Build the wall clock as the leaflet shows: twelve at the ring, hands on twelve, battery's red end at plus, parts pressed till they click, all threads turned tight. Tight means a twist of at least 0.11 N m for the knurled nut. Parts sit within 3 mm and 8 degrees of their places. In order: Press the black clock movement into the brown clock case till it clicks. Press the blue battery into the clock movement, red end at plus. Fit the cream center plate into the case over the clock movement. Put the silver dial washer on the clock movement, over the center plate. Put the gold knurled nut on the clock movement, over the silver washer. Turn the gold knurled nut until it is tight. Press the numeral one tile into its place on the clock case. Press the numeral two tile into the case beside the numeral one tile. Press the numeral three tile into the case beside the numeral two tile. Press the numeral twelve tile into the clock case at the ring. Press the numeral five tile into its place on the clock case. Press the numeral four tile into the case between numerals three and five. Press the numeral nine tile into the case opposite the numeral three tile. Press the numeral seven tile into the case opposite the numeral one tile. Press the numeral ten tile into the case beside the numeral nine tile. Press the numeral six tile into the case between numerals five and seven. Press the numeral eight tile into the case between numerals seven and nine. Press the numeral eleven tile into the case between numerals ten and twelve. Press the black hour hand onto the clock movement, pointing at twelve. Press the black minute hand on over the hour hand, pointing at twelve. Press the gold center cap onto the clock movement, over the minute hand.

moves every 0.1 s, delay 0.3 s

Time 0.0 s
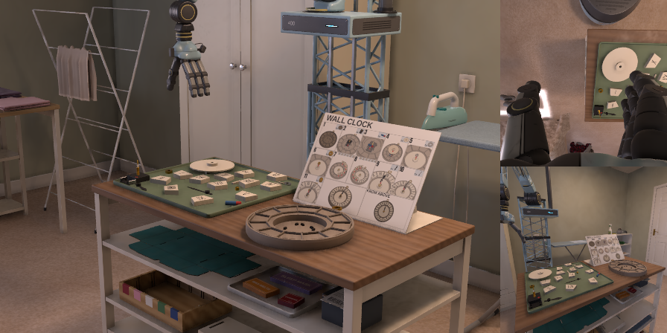C515 R442609921500600500567500426152t500408676i530590678m500590678r470590678e483433942

hold
B500500502
B500500506
B500500513
B500500520
B500500526
R501500499 B500500532
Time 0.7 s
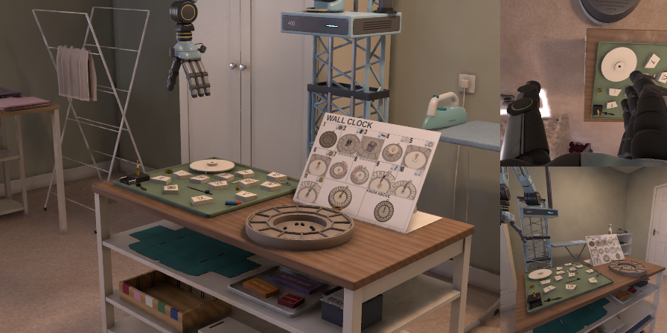C515 R443609919500600499569500427152t500408676i530590678m500590678r470590678e483433940

B500500538
B500500543
B500500548
B500500554
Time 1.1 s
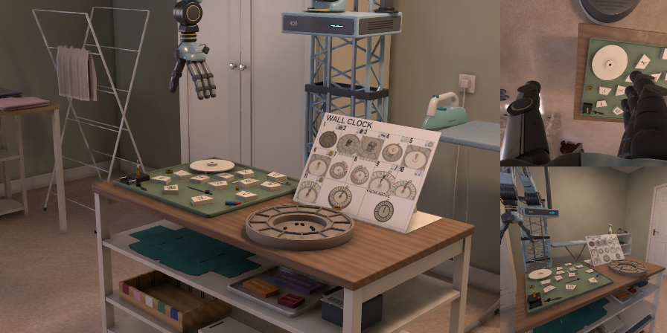C515 R449609905500600499575500434152t500408676i530590678m500590678r470590678e487433930

B500500559
R501500499 B500500563
B500500566
B500500570
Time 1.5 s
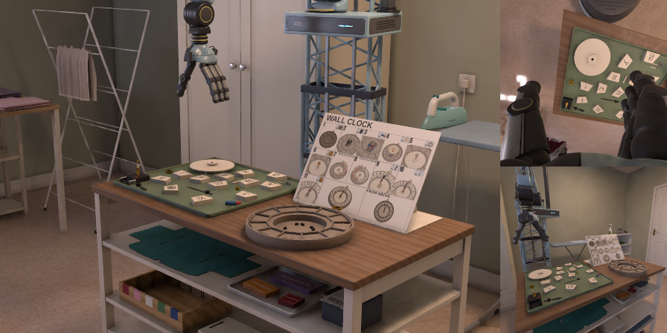C515 R462609885500600499585500447152t500408676i530590678m500590678r470590678e496433915

B500500573
B500500576
B500500578
B500500579
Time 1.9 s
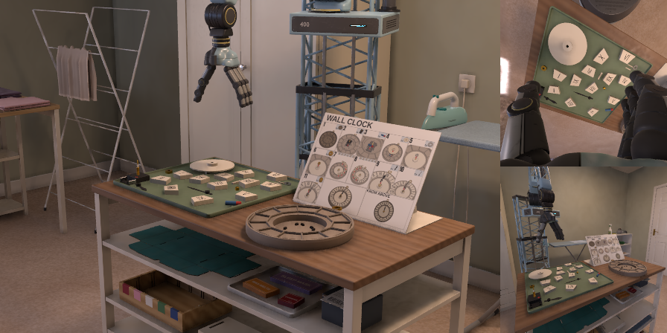C515 R484609861500600499594500466152t500408676i530590678m500590678r470590678e511433898

B500500579
R500499500 B500500580
B500500580
B500500580
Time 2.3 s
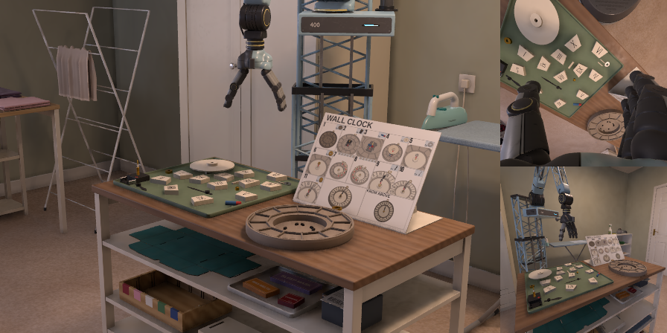C515 R514609841500600500599500489152t500408676i530590678m500590678r470590678e531433883

B500500578
B500500577
B500500574
B500500572
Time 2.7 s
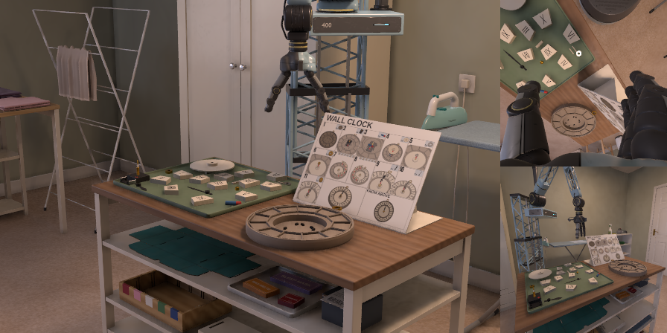C515 R549609828500600500599500513152t500408676i530590678m500590678r470590678e555433873

B500500568
B500500565
B500500561
B500500556
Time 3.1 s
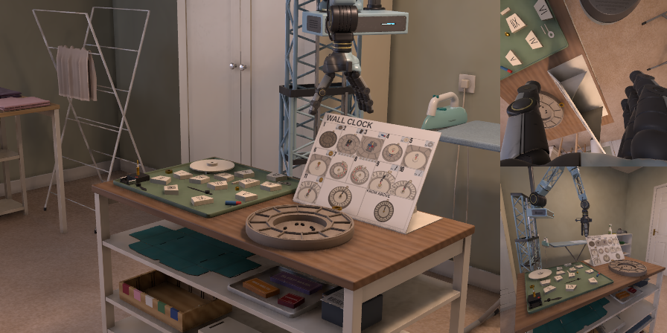C515 R582609824500600500594500534152t500408676i530590678m500590678r470590678e579433869

B500500551
B500500546
Rt500502501 B500500541
R499501500 B500500535
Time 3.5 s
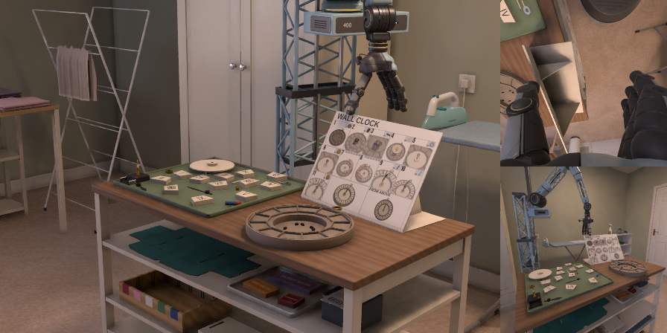C515 R608609826500600499587500550152t500406675i530590678m500590678r470590678e597433870

B500500529
Rt500502501 B500500523
B500500516
R499500500 B500500510
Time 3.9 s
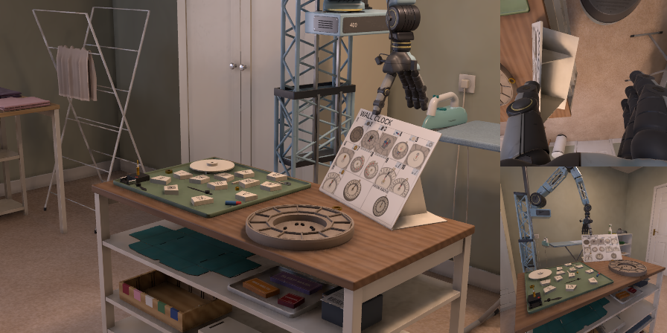C515 R624609829500600499581500559152t500407676i530590678m500590678r470590678e609433872

B501500503
B504500493
B510500480
R500500499 B516500468
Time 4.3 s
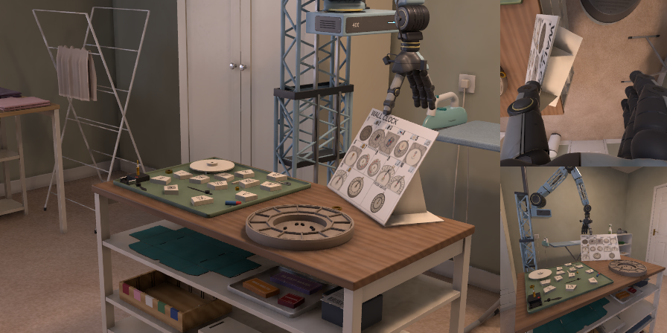C515 R629609831500600499579500562152t500408676i530590678m500590678r470590678e612433872

R499500498 B523499457
Rt500499500 B528499446
B532498439
B535498433
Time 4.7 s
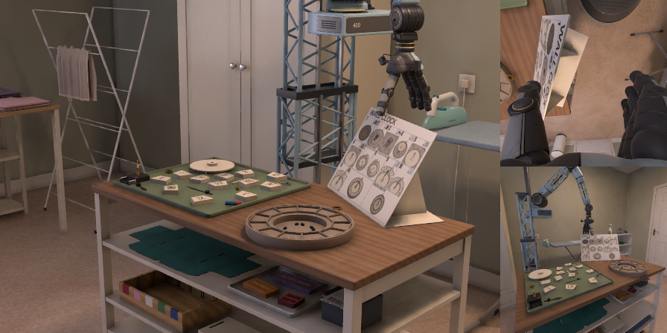C515 R620609822500600499584500555152t500408676i530590678m500590678r470590678e607433865

R499500500 B538498431
B538498429
R499500500 B537497429
B536498432
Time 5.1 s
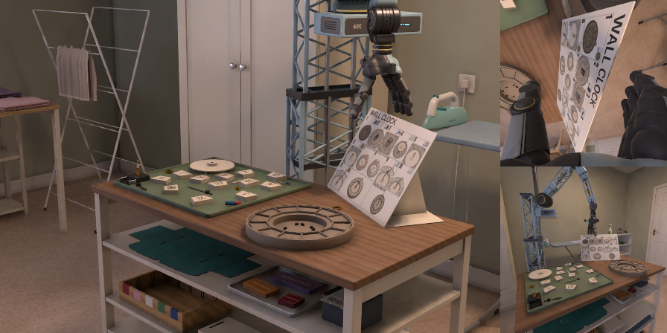C515 R597609805500600499593500537152t500407676i530590678m500590678r470590678e592433850

B533498440
Rr500497501 B528498447
B523499457
R496502499m500494503r500489505 B517499469
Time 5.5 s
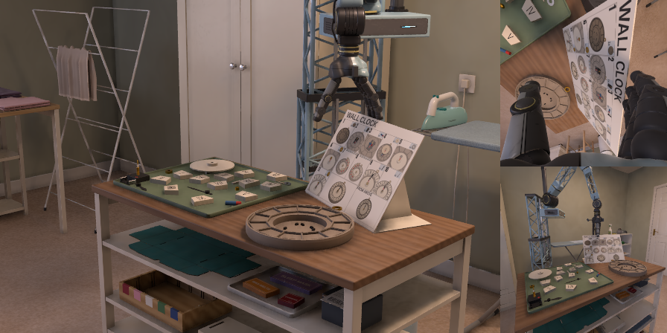C515 R570609793501600499598499518152t500407676i530591678m500591678r470593677e574433838

R497506496i500495502m500490505r500484507 B511499480
Ri500493503m500486506r500480509 B505500491
R498508499m500484507r500476511
Ri500499500m500497501r500486505
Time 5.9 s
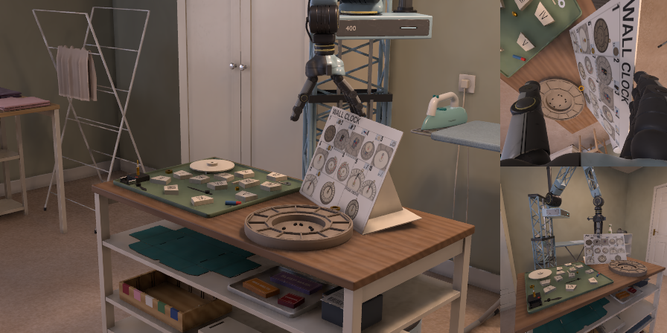C515 R557607789505600499599495510152t500407676i530595676m500600674r470605671e559432837

Rm500502499
Rr500496502
Ri500501500r500500501
Rr500503499
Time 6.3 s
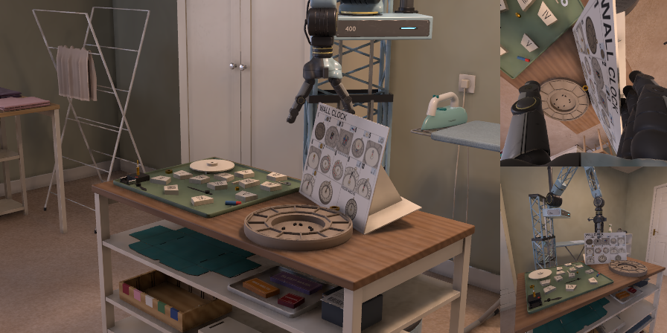C515 R556609789501600499600499508152t500407676i530589678m500588679r470582681e564433834

Rm500501500r500503499
Rr500504498
Rr500505498
Rr500505498
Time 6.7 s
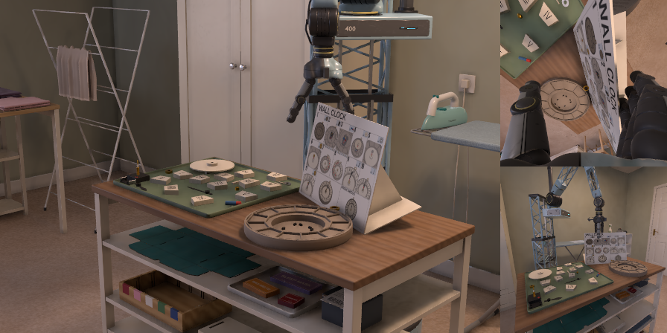C515 R556609789500600499600500507152t500407676i530591678m500590678r470584681e565433833

Rr500504498
R500499500r500503499e500500503
Re500501505
Rr500501500e501502506
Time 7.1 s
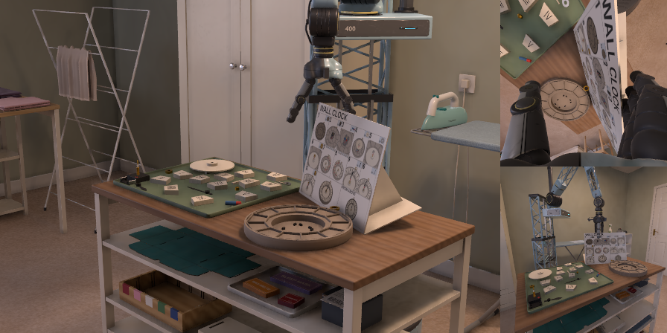C515 R556609789500600499600500507152t500407676i530591678m500591678r470590678e565433833

Re501503507
Re501503508
Rr500499500e502504509
Rr500498501e502504510
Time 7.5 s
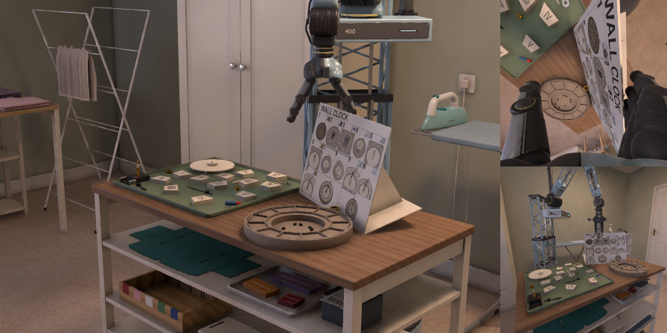C515 R556609789500600499600500507152t500407676i530591678m500591678r470592678e565434836

Re502505511
Rr500498501e503506512
Re503507514
Re503508514
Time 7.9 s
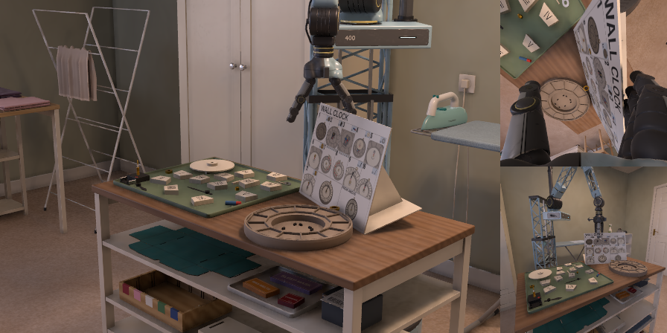C515 R556609789500600499600500507152t500407676i530591678m500591678r470592678e566436840

Re504508514
Re504508514
Rr500498501e504509514
Re504509514
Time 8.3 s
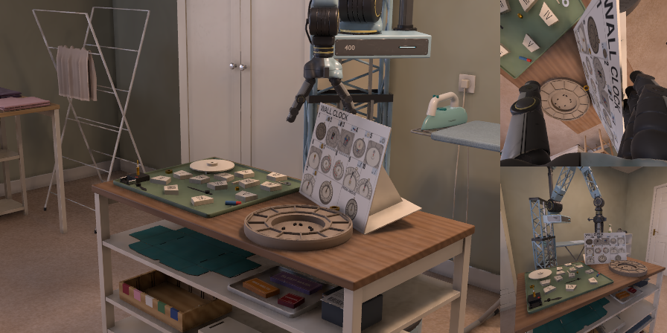C515 R556609789500600499600500507152t500407676i530591678m500591678r470591678e568439846

Rr500498500e504510514
Rr500498500e504510514
Re505510514
Re505511513
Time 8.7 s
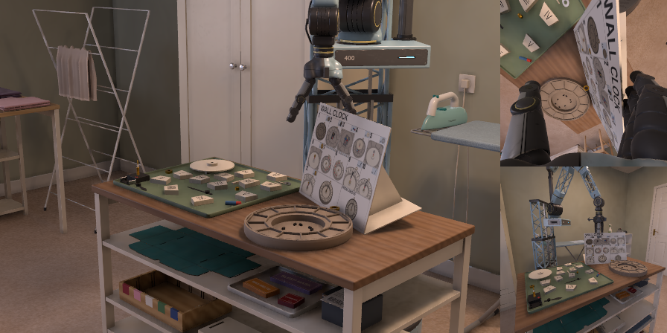C515 R556608789500600499600500508152t500407676i530591678m500591678r470590678e570443852

Re504511513
Rr500501500e504511513
Re505512513
Re505513513
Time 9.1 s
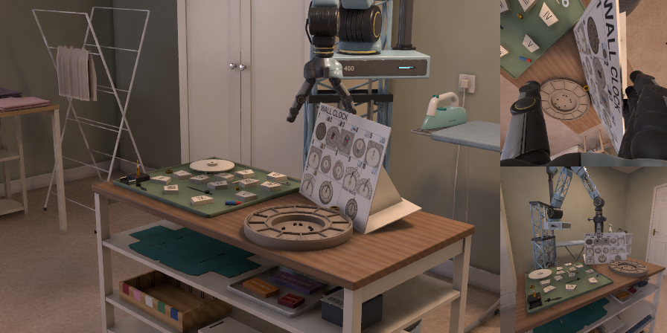C515 R556609789500600499600500507152t500407676i530591678m500591678r470589678e572448858

Re505513512
Re504511510
Re503508507
R500501500e502507505
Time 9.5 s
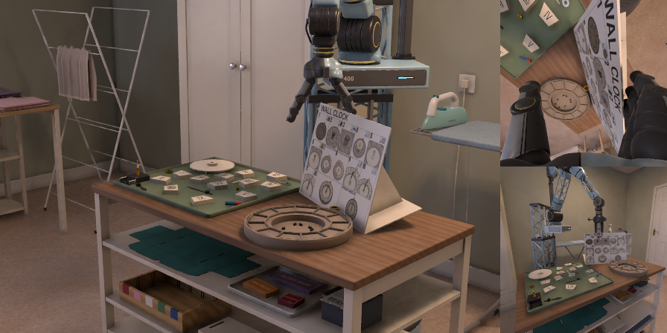C515 R556608789500600499600500508152t500407676i530591678m500591678r470591678e574453864

Re501506504
R500501500r500499501
Re501503501
hold
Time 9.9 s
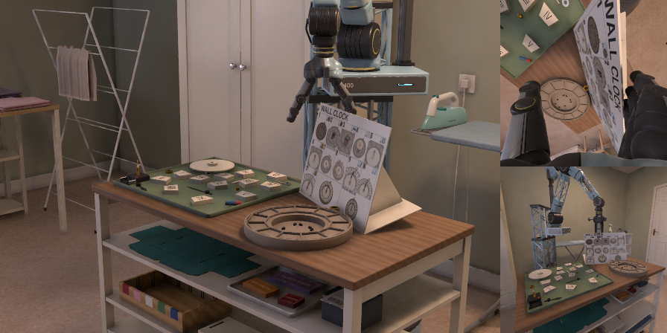C515 R556609789500600499600500508152t500407676i530591678m500591678r470591678e575456867

Rr500498501
hold
hold
Ri500501500r500501499
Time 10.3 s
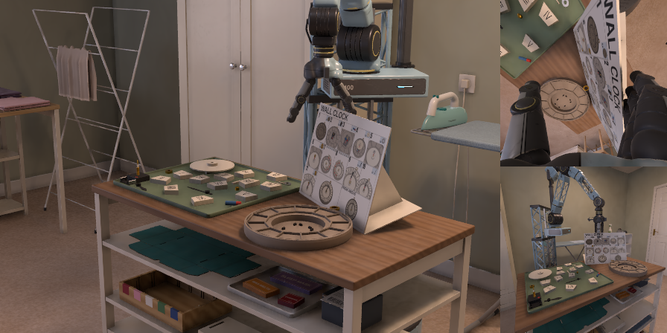C515 R556609789500600499600500507152t500407676i530591678m500591678r470591678e576457868

Ri500509496r500505498
Ri500519490r500518490
Ri500522488r500526485
Ri500521487r500524485
Ri500517488r500516489
Ri500512491r500510492
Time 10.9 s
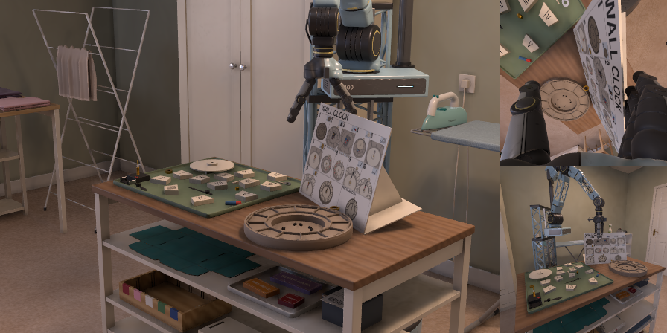C515 R556609789500600499600500507152t500407676i530602673m500591678r470601673e576457867

hold
Ri500503497m500499500
R496501502t500503500
R485501506500500499500t500506499
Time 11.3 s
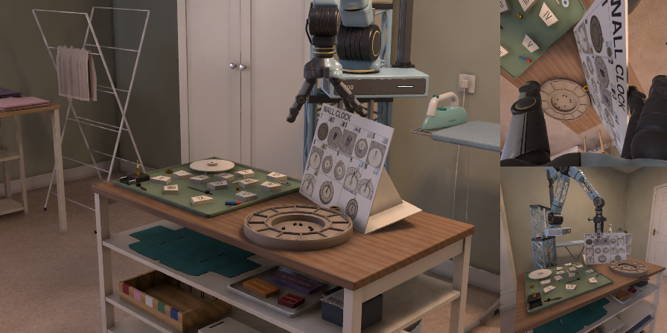C515 R556609789500600499600500507152t500407676i530623659m500591678r470622659e576457867

R471504511500501499500t500509499
R457508517500502499500t500510499
R448512521500504499500t500510499
R443515524500506499500t500509499
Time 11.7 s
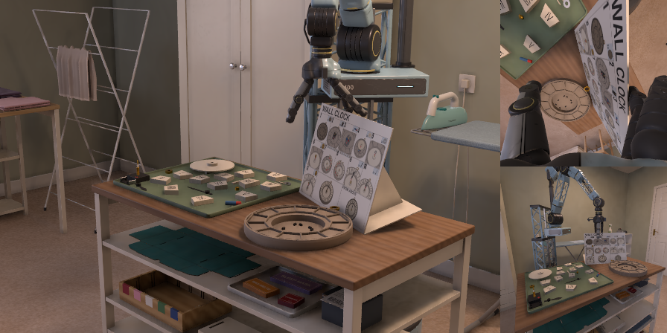C515 R552609791501600499600500507152t500412677i530621660m500591678r470624657e573457868

R441518525500506500500t500507499
R440518524500507500500t500506500
R440518524500507500500t500505500
R440518525500507500500t500504500
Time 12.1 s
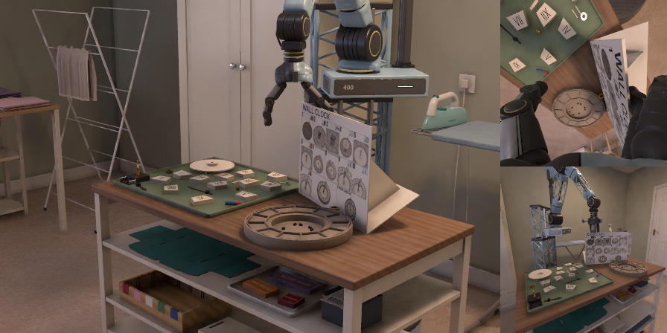C515 R529615800502600500600498501144t500424676i530621660m500591678r470624657e560460869

R441519524500507500500t500504500
R442519524500507500500t500503500
R441518525499507500500t500503500
R440518525499507500500e467520504
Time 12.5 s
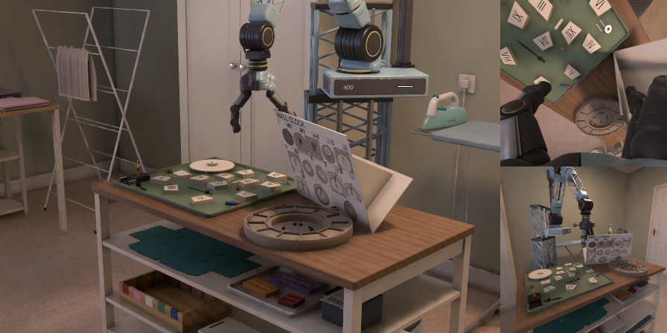C515 R503623811503600500599497490138t500429676i530621660m500590678r470624657e545467870

R441518525500507501500t500502500e468522504
R442518523500507501500t500502500e467524506
R441518524500507500500t500502500e466525508
R440518525499507500500t500502500e465527508
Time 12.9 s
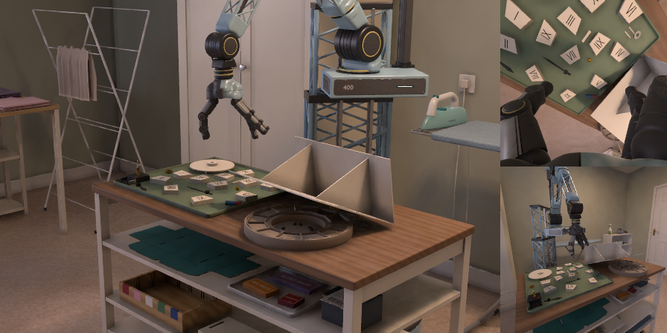C515 R477631822504600499598496480135t500432676i530621660m500590678r470624657e530476873

R441518524499507500500t500502500e466529509
R441518524500507501500e467531510
R441518525500507501500e467534511
R441518524499507500500t500501500e468536511
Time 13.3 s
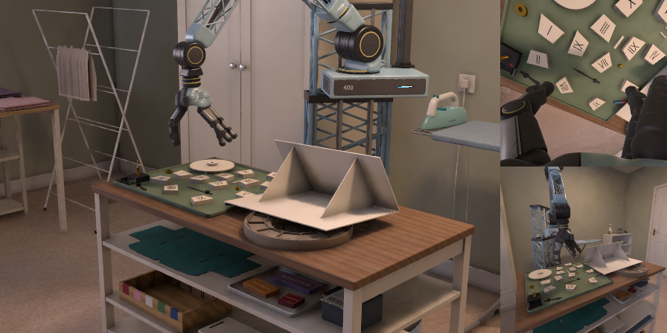C515 R451639832505600498595495470134t500433676i530621660m500590678r470624657e514488877

R442519523499506500500t500496501m500497501e469539511
R445520523500504501500t500501502i500502499m500481506r500498502
R452519520500503501500t500492500i500504497m500498500r500500499
R465516514t500497500m500498499
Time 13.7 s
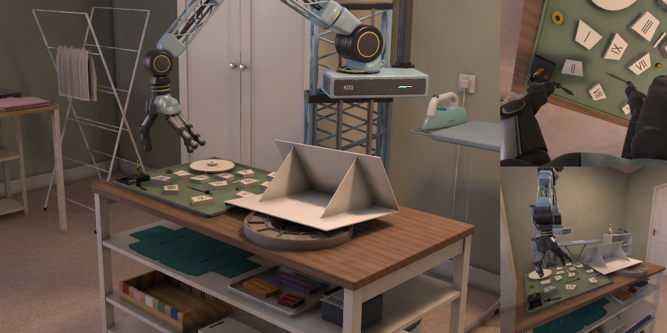C515 R425647843506600497591493460133t500434676i530621660m500590678r470624657e500505882

R479513508t500501499m500501496
R492508503t500505499m500494498
R498504500m500491499
R499501500t500505500m500490500
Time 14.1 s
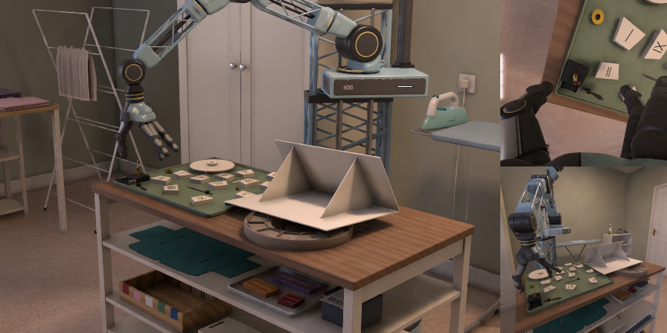C515 R406654851506600497590493456131t500429676i530624658m500584679r470621661e491520885

Rm500489500
Rm500489500
Rt500503500m500488500
R501500500t500504500m500489500
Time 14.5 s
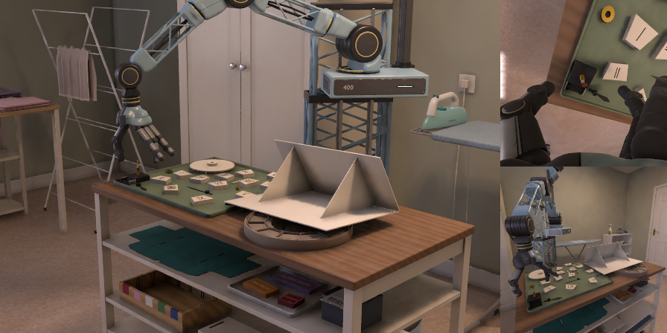C515 R405656852505600497590494457114t500435676i530623658m500573678r470619662e490521885

Rt500506500m500488500
Rt500506500m500488500
Rt500507500m500488499
Rt500507500m500488494
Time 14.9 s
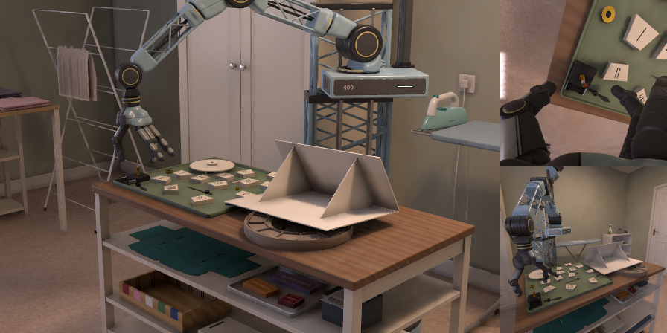C515 R405657852505600497590494457098t500438676i530623658m500559678r470619662e490520885

Rt500507500m500488489
Rt500507500m500489485
Rt500509495m500490487
Rt500511489m500490492
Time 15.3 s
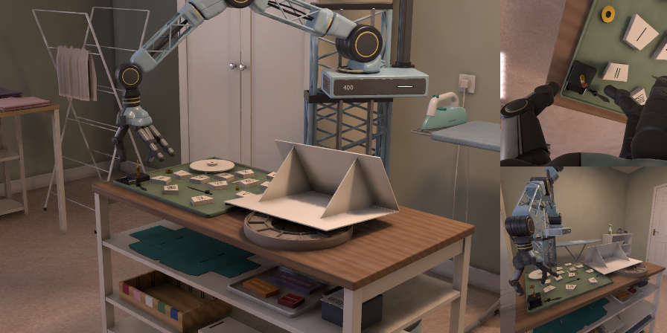C515 R405657852505600497590494457076t500445676i530623658m500544675r470619662e490520885

Rt500512485m500490497
Rt500511485m500494499
Rt500510490m500495500
Rt500507495m500495500
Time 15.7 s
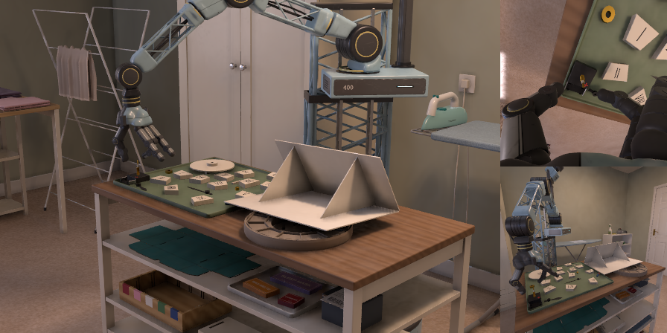C515 R405656852505600497590494457051t500456670i530623658m500531660r470619662e490520885

Rt500505499
Rt500505501
Rt500505501
Rt500506501
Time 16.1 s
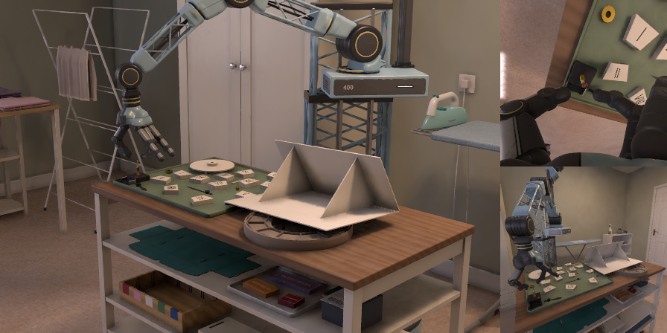C515 R405657852505600497590494457033t500468657i530623658m500524660r470619662e490520885

R501504501t500505499i500500499m500492497r500504497
R502512502t500501500i500502498m500499500r500505495
R502519503t500502500i500502498
R501522502i500505496
